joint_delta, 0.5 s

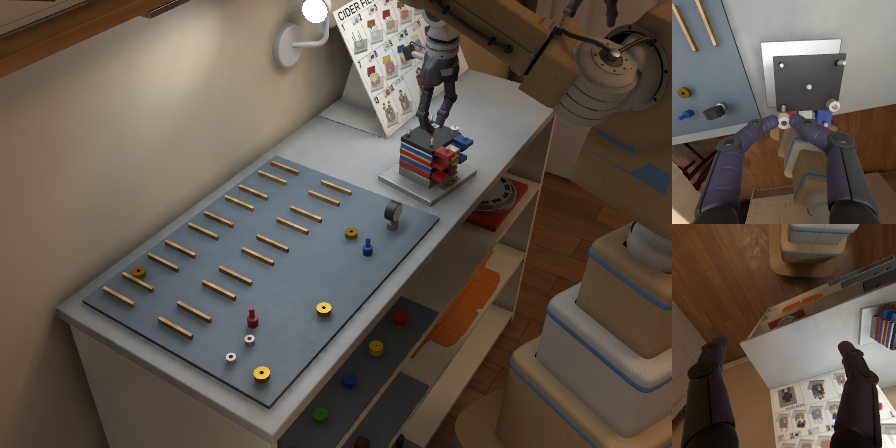R joints 132 10 -115 95 -69 38 84, 387 -133 267, 0 0 -100, 0 100 0, 126, tips 0 -74 146, 0 74 147. L joints 117 29 -118 107 -69 17 -90, 388 240 158, 0 0 -100, 26 -97 0, 10, tips 0 14 146, 0 -13 146. Torso joints 502. Base. Camera -547 1035 871, 67 -41 -62, -52 -85 0

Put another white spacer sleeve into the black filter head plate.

R500500500500500500500500 L476498492491513477494490t500493497i500510496 B500500500
